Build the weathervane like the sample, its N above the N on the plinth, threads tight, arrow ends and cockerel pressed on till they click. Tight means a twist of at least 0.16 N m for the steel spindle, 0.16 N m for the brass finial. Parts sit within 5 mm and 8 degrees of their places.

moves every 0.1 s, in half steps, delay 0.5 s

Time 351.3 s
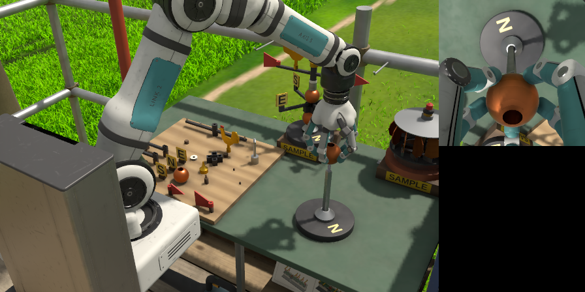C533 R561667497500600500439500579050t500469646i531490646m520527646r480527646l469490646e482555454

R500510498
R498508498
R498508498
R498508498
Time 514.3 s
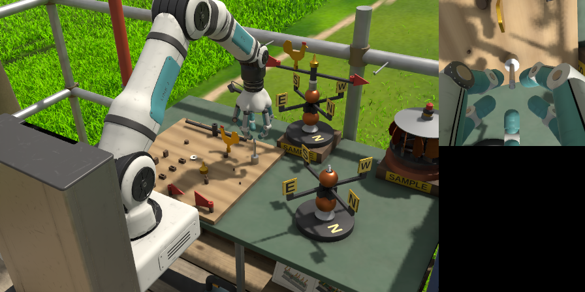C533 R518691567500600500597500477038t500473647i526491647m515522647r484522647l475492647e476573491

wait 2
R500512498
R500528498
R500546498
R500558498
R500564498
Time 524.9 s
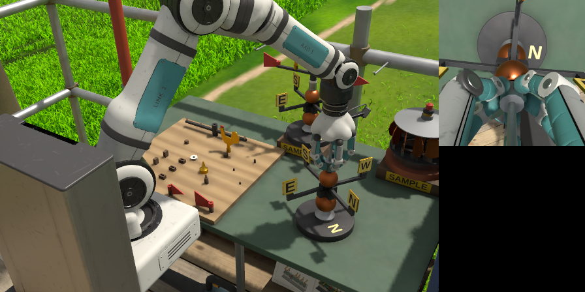C533 R561675498500600500445500416020t500482647i517494647m511515647r490515647l483494647e485557455

R498500498500496500500t500505498i493503497m496495497r503495498l507501497
R498500498500494500500t500501499i498501499m499498499r501499499l502500499
R498500498500492500500t500499500i501500500m501500500r500501500l499500500
R498502498500488500500m501500500
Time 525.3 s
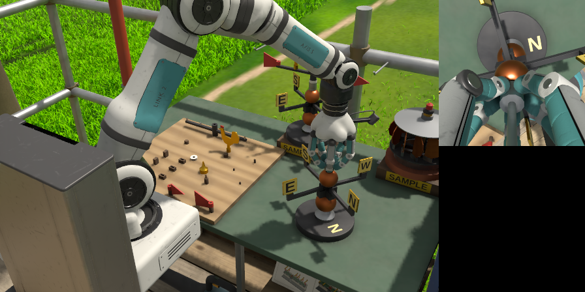C533 R561675498500600500424500435020t500482646i517494647m511515647r490515646l483494646e485557455

R498502498500478500500t500499500i501500500m501501500r500501500
R498500498500464500500i501499500r500501500l499500500
R500500498500434500500t500497500i503498500m502503500r498503500l497499500
R500498498500408500500t500495500i506497499m503504500r497504500l495499500
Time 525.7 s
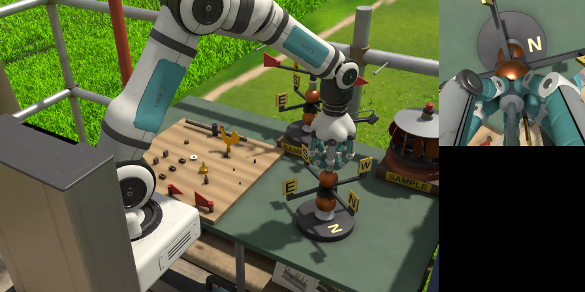C533 R561675498500600500426500433021t500482647i517495647m511515647r489515646l482494646e485557455

R500498498502398500500t500496500i505498499r498503500l496499500
R498498498502396500500i503499500
R498500498500394500500
R500500498500394500500i500501500
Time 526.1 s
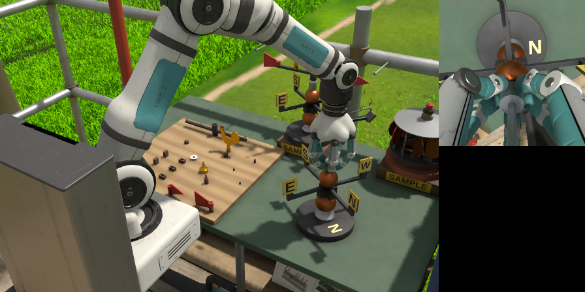C533 R561675498500600500443500418024t500480647i519494647m512516647r488516646l481493646e485557455

R500500498500394500500
R500498498500394500500
R498498498500394500500i499500500
R498500498500394500500
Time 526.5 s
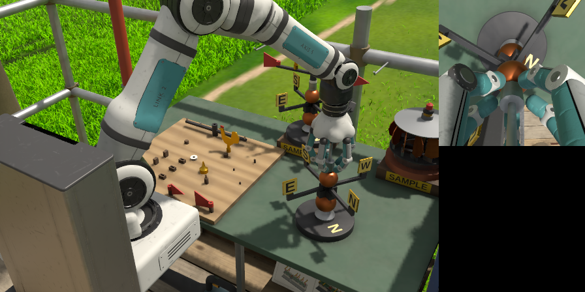C533 R561675498500600500507500400033t500475647i524492647m514520647r486519646l477492646e485557455

R500500498500394500500
R500500498500394500500
R500498498500396500500
R498498498500396500500
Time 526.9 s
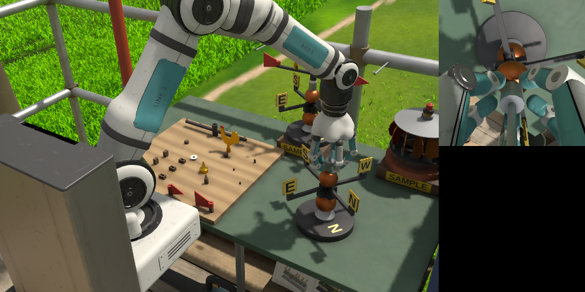C533 R561675498500600500582500443033t500475647i524493647m515520647r486519646l477492646e485557455

R498498498500394500500
R498500498500394500500
R500500498500394500500
R500500498500394500500
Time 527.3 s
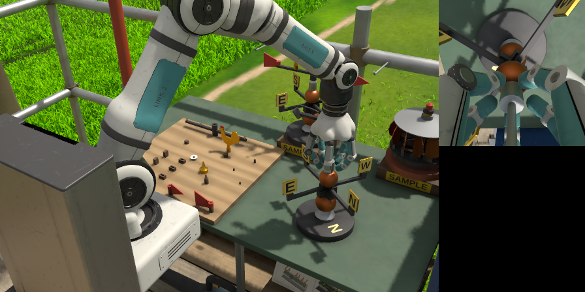C533 R561675498500600500598500519033t500475647i523493647m515520647r486519646l477492646e485557455

R498500498500394500500
R498500498500394500500
R498498498500394500500
R500498498500394500500
